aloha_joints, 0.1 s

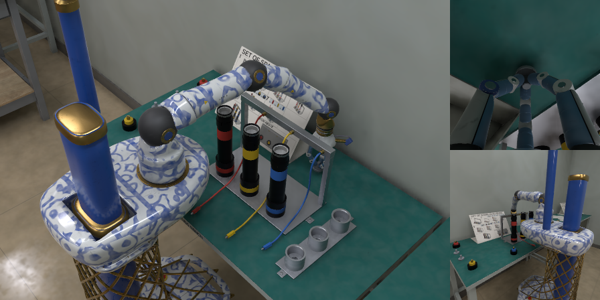R joints 3 79 -28 57 36 52 138, 632 -164 760, -1 0 -100, -99 -16 1, 8, tips 0 -10 147, 12 7 146, -10 7 147. Torso joints 595. Base. Camera -568 -990 2132, 49 55 -68, 74 -67 0
[0.050, 1.375, -0.488, 0.997, 0.621, 0.906, 2.408, 0.05, 0.000, -0.010, 0.147, 0.012, 0.007, 0.146, -0.010, 0.007, 0.147, 0.595, 0.000, 0.000, 0.000]

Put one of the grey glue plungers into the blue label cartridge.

[0.037, 1.295, -0.500, 1.055, 0.609, 0.934, 2.400, 0.00, 0.000, -0.001, 0.142, 0.003, 0.002, 0.142, 0.001, -0.001, 0.141, 0.596, 0.000, 0.000, 0.000]
